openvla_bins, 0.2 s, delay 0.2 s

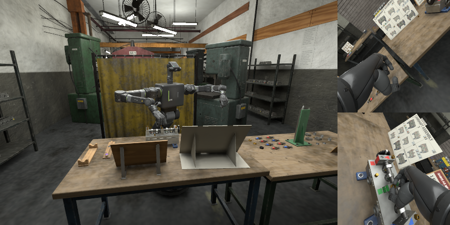R -61 116 1310, 1 97 26, 80 15 -58, 3, tips 18 33 107, 19 57 108, 7 45 69, -10 42 61, -22 40 55. L 540 -44 1640, 0 98 19, 11 -19 98, 12, tips 17 -28 107, 18 -66 108, 6 -43 74, -10 -40 66, -22 -39 60. Base. Camera 590, -1 -97 -26

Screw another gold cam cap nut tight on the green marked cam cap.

128 128 128 128 128 128 19 125 128 128 131 129 128 128 128 128 128 128 128 128 128 128 128 128 128 128 128 128 33 128 128 128 128 128 128 128 128 128 128 128 128 128 128 128 128 128 128
